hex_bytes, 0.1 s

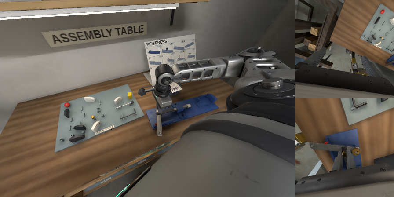R 59 415 299, 0 100 0, -32 0 95, 12. L -530 94 10, 0 100 0, 79 0 62, 110. Base. Head -38 48. Camera 1344, 0 74 67, 100 0 0

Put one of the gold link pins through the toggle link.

7FE80381E800800800FFF800800800800800800000800800800800800
